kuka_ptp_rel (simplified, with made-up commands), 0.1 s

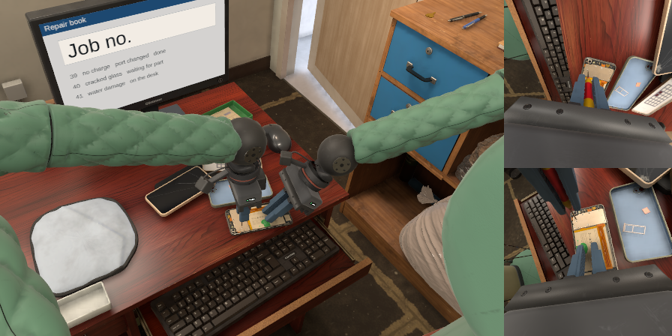R joints 82 64 -115 122 83 -24 -21, 607 -194 21, 19 65 -74, 96 -28 0, 13. L joints 93 15 -114 108 85 -66 -11, 613 -124 61, -1 -2 -100, 96 -27 0, 13. Torso joints 659. Base. Camera 95 211 824, 58 -40 -71, -53 -85 4

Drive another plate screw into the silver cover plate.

R: PTP_REL {A1 -0.15, A2 -0.08, A3 -0.06, A4 -0.14, A5 -0.07, A6 0.16, A7 -0.06}
R: GRIP(13.0)
L: PTP_REL {A1 -0.46, A2 0.04, A3 0.25, A4 0.04, A5 -0.79, A6 -0.33, A7 11.85}
L: GRIP(0.0)
SET_torso({t1 2.1})
